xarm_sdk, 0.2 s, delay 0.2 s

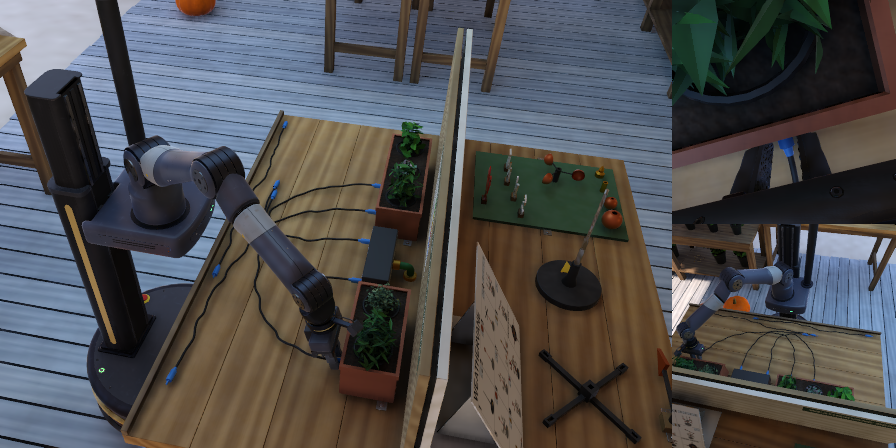R 645 -370 42, 26 0 -97, 1 -100 0, 24. Base. Camera 781 -1210 1222, -13 73 -67, 98 20 3
arm.set_servo_cartesian([644.9, -369.9, 41.8, 179.9, -14.8, 0.4])
arm.set_gripper_position(188)
base.move(0.0, 0.0, 0.0)

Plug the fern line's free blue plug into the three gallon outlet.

arm.set_servo_cartesian([638.8, -370.5, 45.8, 179.9, -14.8, 0.4])
base.move(0.1, 0.0, 0.0)
